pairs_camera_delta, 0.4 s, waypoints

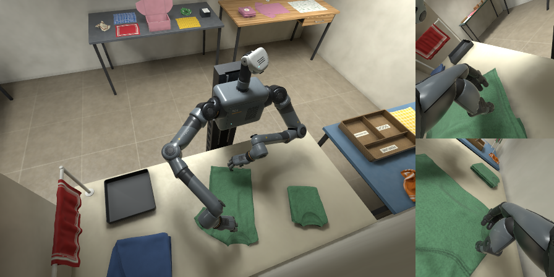R 95 458 1099, -4 58 82, 100 0 6, 40, tips 16 18 123, 26 75 125, 6 75 124, -15 75 121. L 180 170 1306, -4 59 81, 100 -1 5, 40, tips 16 -19 124, 26 -75 125, 6 -75 125, -15 -75 121. Base. Camera 1252, 4 -59 -81

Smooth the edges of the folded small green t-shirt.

R: position x=-10 y=+45 z=-12 rotation rx=-0.2 ry=+1.4 rz=+2.3 grip=-1 thumb thumb_x=+0 thumb_y=+0 thumb_z=+0 index index_x=+0 index_y=+0 index_z=+0 ring ring_x=+0 ring_y=+0 ring_z=+0 | L: position x=-95 y=-1 z=+18 rotation rx=-0.6 ry=+2.0 rz=+3.1 grip=-1 thumb thumb_x=+0 thumb_y=+0 thumb_z=+0 index index_x=+0 index_y=+0 index_z=+0 middle middle_x=+0 middle_y=+0 middle_z=+0 ring ring_x=+0 ring_y=+0 ring_z=+0
